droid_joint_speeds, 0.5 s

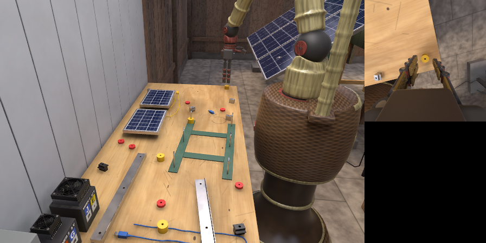R joints 45 21 32 94 0 33 -45, 421 -383 69, 0 0 -100, 0 -100 0, 45. Torso joints 188. Base. Camera 136 1117 584, 32 -82 -47, -93 -36 -1

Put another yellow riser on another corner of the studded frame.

[0.00, 0.12, 0.06, -0.05, 0.00, -0.11, 0.00, 0.88, 0.000, 0.000, 0.000, 0.000]
